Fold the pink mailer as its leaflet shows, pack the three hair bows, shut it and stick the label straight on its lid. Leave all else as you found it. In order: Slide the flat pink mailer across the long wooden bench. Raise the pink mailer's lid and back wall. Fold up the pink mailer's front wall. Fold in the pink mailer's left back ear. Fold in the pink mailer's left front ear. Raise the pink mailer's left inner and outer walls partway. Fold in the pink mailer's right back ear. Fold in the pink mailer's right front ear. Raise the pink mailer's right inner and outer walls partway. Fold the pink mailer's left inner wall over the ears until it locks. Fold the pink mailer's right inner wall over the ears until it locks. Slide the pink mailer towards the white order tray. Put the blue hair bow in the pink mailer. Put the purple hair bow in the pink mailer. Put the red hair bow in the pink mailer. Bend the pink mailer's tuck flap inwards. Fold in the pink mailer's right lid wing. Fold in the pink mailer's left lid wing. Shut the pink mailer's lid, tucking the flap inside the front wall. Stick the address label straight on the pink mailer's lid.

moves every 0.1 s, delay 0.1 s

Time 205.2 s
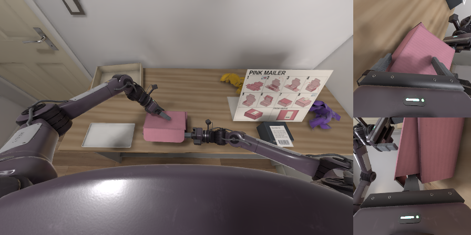C560 R503655310404524517524597498000e613594253 L484656342568572485538448423110e403581290 E500560

R531494480497512500500
R514492472495514500500
R495489467495516500500
R480490471495517500500
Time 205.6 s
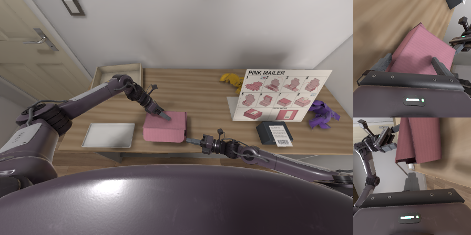C560 R511651299410527536523596485000e621583239 L484656343568572485538449423110e402581291 E500560

R470492479495517500500
R461495492495516500500
R454498501495515500500e469543492
R450499505496514500500
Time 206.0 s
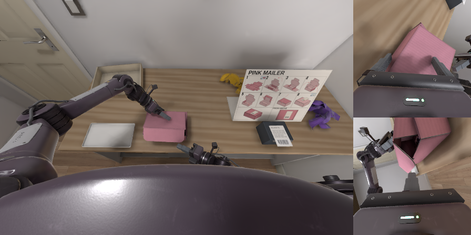C560 R498649295420530553518595474000e617591234 L484656343568572485538449423110e403581291 E500560

R453499507496513499500
R467500512497509499500
R482502516 L500500500
R493503516 L501498500498500501500
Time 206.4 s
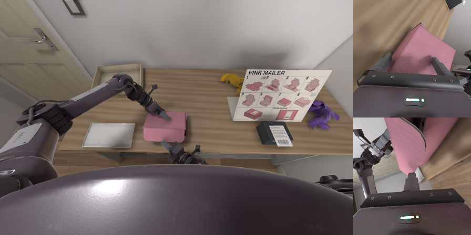C560 R481649300430533563514593467000e600609231 L485656343568572485537449423110e403581291 E500560

R500502513 L501496500496500501500
R503502513 L502494500496500500500
R502502513 L501494499496500500500
R501503515 L500496499497501500500
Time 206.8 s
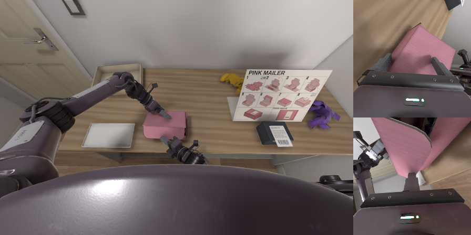C560 R480650306430533563514593467000e597611233 L484654343567571481538445426110e405580293 E500560

R501504517 L500498500498500500500
R501504518e497502513 L501499500498500500500
R502505517500501500500e497501513
R502503511 L501500496502500500500
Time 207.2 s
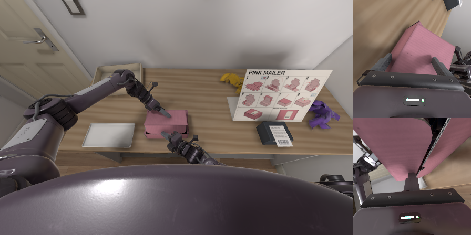C560 R480653314430533563514593466000e596611239 L485653344567571479538442427110e407579295 E500560

R501501503 L500501494504500500500
R500499496 L499505493506500500500
R500498493 L499510494508500500500
R499498493 L499513495509501501500
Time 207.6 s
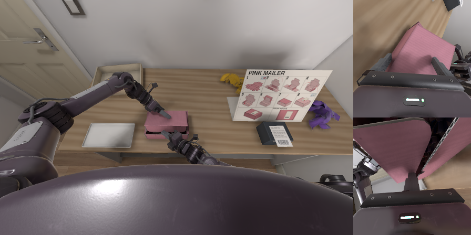C560 R480653314430534563514593466000e596612239 L485654343568571484538447424110e404580292 E500560

R499498495 L499513496509501501500
R500497499 L500510496506500501500
hold
hold
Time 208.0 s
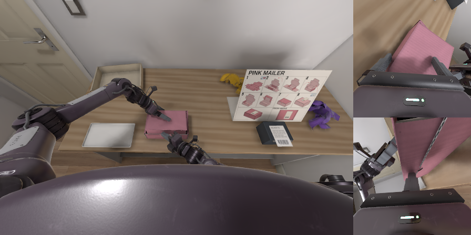C560 R480653312430534563514593466000e596612238 L485657343569572491537455419110e400582288 E500560

R503498498503497496500
R506498496505493491500 L501504497502501501500
R507499496506492489500 L505504499508504501500
R507499495506493489500 L510503502513507500500
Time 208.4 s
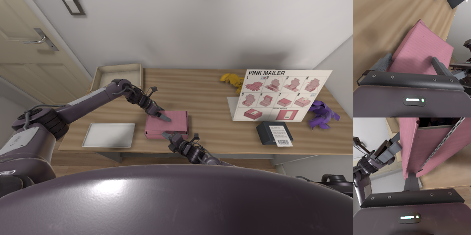C560 R482653312429537560525593472000e598610239 L485658342568573492536456418110e400582288 E500560

R507500494506493489500 L510501503515510500500
R507500494505492490500 L507500502515511500500
R506501495505492490500 L506499502514511499500
R506502496505493490500 L505501501513511500500
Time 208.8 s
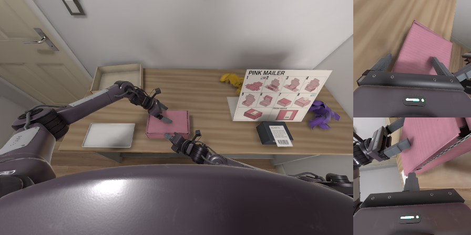C560 R485653310429545555544588485000e603606243 L489658344568573497520478405110e400582288 E500560

R504510498 L504503500510508500500
R501517500501499498500 L503505500506505500500
R500520500 L501504499503502500500
R500518501
